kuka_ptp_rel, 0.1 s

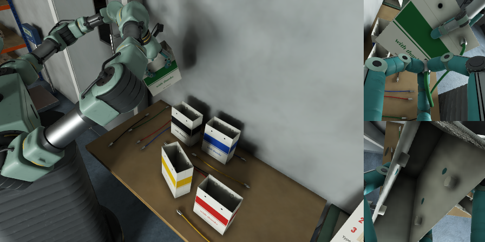R joints 127 16 -96 82 -102 94 -49, 564 4 1340, 41 21 -89, 1 -97 -22, 65, tips 0 -50 146, 32 19 146, -28 21 145. L joints 99 48 -73 82 -61 75 -104, 564 136 1349, 15 -91 -38, -54 -40 74, 6, tips 0 13 132, 8 -5 132, -9 -6 133. Torso joints 450. Base. Camera 227 -730 1801, 40 62 -68, 87 -49 6

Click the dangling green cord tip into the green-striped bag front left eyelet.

R: GRIP(50.1)
L: PTP_REL {A1 -0.18, A2 -1.27, A3 1.40, A4 -0.37, A5 0.07, A6 -1.04, A7 -2.92}
L: GRIP(0.0)
